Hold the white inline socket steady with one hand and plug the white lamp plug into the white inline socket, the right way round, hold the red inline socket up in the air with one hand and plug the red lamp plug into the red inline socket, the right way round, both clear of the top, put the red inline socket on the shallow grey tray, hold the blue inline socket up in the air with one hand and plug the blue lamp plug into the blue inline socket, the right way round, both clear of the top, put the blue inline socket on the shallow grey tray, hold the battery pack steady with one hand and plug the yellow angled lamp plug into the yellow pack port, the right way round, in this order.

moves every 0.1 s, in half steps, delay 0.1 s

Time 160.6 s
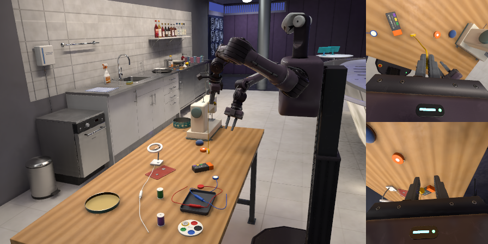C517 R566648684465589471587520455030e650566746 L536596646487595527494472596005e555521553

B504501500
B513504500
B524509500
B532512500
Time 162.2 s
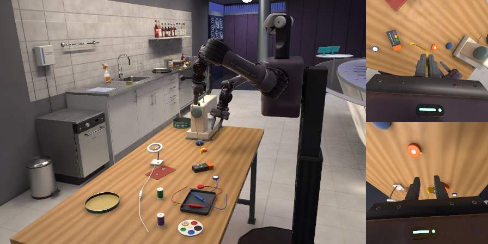C517 R544649685465589471587519455030e628566746 L514597646488595527494472596005e534521553

hold
hold
hold
hold
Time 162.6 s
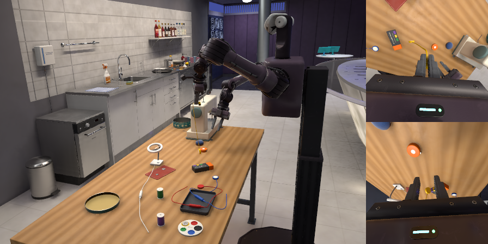C517 R545648685465589471587520455030e628566746 L515596646487595527494472596005e534521553

hold
hold
hold
hold
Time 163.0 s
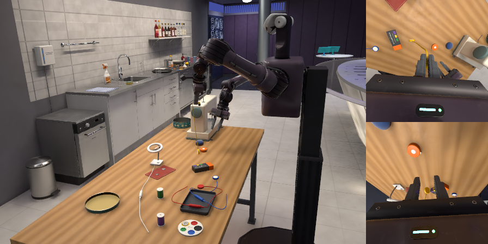C517 R545648685465589471587520455030e628566746 L515596646487595527494472596005e534521553

hold
hold
hold
hold
